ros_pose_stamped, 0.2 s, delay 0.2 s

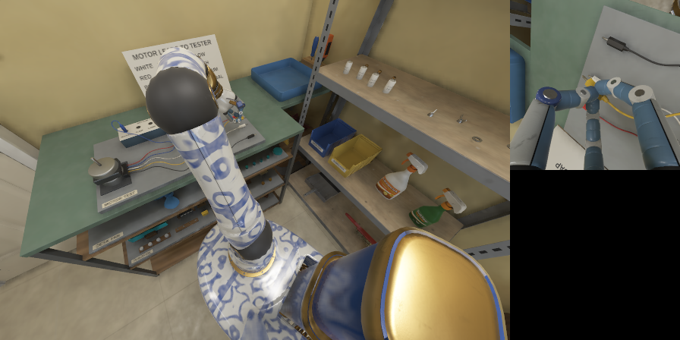R 384 -358 105, -20 -48 -86, 50 71 -50, 0, tips 0 -3 139, 10 2 143, -10 2 143. Camera -18 91 552, 34 -48 -81, -82 -58 0
pose: {position: {x: 0.3835, y: -0.3575, z: 0.1054}, orientation: {x: -0.277, y: -0.923, z: 0.266, w: 0.026}}
gripper: {position: 0.0002}
thumb: {thumb_x: 0.0000, thumb_y: -0.0033, thumb_z: 0.1393}
index: {index_x: 0.0103, index_y: 0.0024, index_z: 0.1434}
middle: {middle_x: -0.0102, middle_y: 0.0022, middle_z: 0.1434}

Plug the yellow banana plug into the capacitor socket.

pose: {position: {x: 0.4454, y: -0.3101, z: 0.1312}, orientation: {x: -0.366, y: -0.918, z: 0.150, w: -0.038}}
gripper: {position: 0.0208}
thumb: {thumb_x: 0.0000, thumb_y: 0.0095, thumb_z: 0.1303}
index: {index_x: -0.0193, index_y: -0.0110, index_z: 0.1174}
middle: {middle_x: 0.0198, middle_y: -0.0113, middle_z: 0.1174}
